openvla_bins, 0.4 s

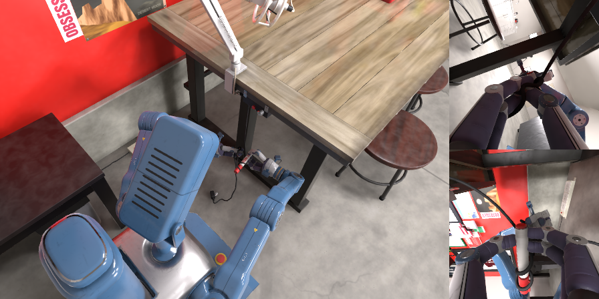R 104 23 1321, -81 -50 30, -6 58 81, 11, tips 0 -17 131, 12 11 130, -12 10 129. L 76 14 1352, 95 15 -27, -22 -29 -93, 0, tips 0 -14 137, 12 7 141, -12 12 139. Camera 1491, 3 -58 -81

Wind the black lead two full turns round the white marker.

128 128 128 128 128 128 0 128 128 128 128 128 128 128 128 128 129 124 133 128 128 128 0 128 128 128 128 128 128 128 128 128
